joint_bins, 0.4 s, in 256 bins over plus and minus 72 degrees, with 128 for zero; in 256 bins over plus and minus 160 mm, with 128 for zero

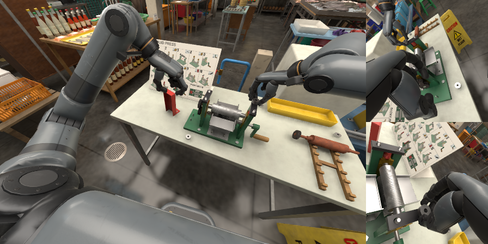R joints 115 89 -108 127 94 -42 27, 551 -165 1006, 0 1 -100, 83 56 0, 17, tips 14 29 123, 25 63 126, 6 62 124, -14 43 56. L joints 42 55 -7 122 103 -98 -19, 469 149 1039, -1 0 -100, -11 99 0, 17, tips 17 -23 108, 26 -70 109, 6 -44 75, -13 -40 67. Torso joints 561. Base. Head 14 50. Camera 125 19 1311, 62 16 -77, 25 -97 0

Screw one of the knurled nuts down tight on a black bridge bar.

128 128 128 128 128 128 128 71 129 121 128 129 134 127 128 135 128 128 128 129 128 128 128 128 128 128 128 44 128 128 128 128 128 128 128 128 128 128 128 128 128 128 128 128 128 128
